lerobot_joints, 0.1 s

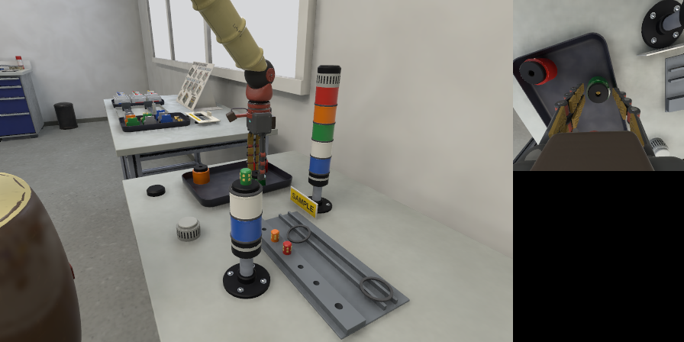R joints 3 43 26 66 0 46 31, 731 -32 66, -1 0 -100, -56 -83 0, 60. Torso joints 212. Camera 93 -549 405, 71 58 -39, 63 -77 1
{"j1.pos": 2.8, "j2.pos": 42.7, "j3.pos": 26.1, "j4.pos": 65.7, "j5.pos": 0.4, "j6.pos": 45.8, "j7.pos": 31.1, "grip.pos": 46, "t1.pos": 211.6}

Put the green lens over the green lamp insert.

{"j1.pos": 2.8, "j2.pos": 42.7, "j3.pos": 26.1, "j4.pos": 65.7, "j5.pos": 0.4, "j6.pos": 45.8, "j7.pos": 31.1, "grip.pos": 15, "t1.pos": 211.6}
